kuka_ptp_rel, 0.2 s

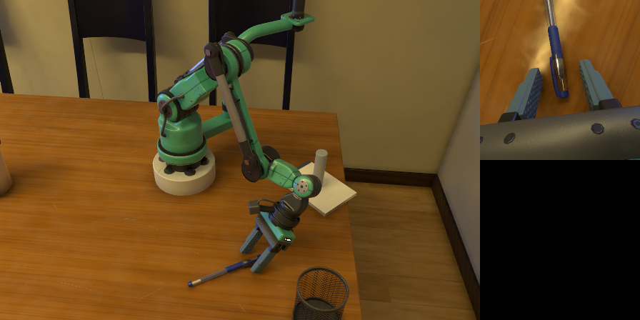R joints -10 46 155 -33 105 -69, 295 -42 15, -15 -56 -81, -97 26 0, 40. Camera 687 -394 686, -60 49 -63, 63 78 0

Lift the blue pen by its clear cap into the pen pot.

PTP_REL {A1 0.04, A2 -0.08, A3 -0.06, A4 -0.01, A5 -0.03, A6 -0.04}
GRIP(0.0)
